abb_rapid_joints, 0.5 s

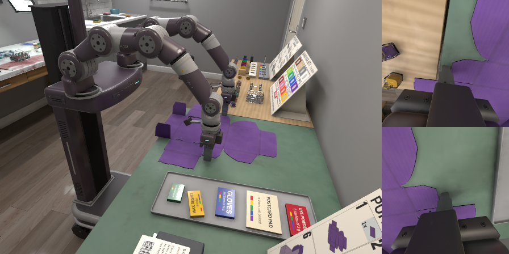R joints 0 53 21 64 0 41 1, 559 -192 12, 1 0 -100, -1 -100 0, 0. L joints 1 58 12 66 0 43 -2, 567 198 12, 0 0 -100, -2 -100 0, 0. Torso joints 686. Base. Camera 662 -918 574, -20 84 -51, 96 26 5
T_ROB_R: MoveAbsJ [0.2,53.1,20.8,64.3,-0.1,41.2,0.7], vmax, fine, tool0;
T_ROB_R: g_MoveTo 0.0;
T_ROB_L: MoveAbsJ [1.2,58.5,12.3,66.5,0.2,42.7,-2.3], vmax, fine, tool0;
T_ROB_L: g_MoveTo 0.0;
Set_torso [685.8];
Set_base [0.0,0.0,0.0];

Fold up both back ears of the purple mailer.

T_ROB_R: MoveAbsJ [-0.9,52.9,21.0,64.4,0.3,41.0,1.6], vmax, fine, tool0;
T_ROB_R: g_MoveTo 0.3;
T_ROB_L: MoveAbsJ [0.2,58.3,12.4,66.6,0.3,42.5,-1.3], vmax, fine, tool0;
T_ROB_L: g_MoveTo 0.1;
Set_base [0.0,0.1,0.0];
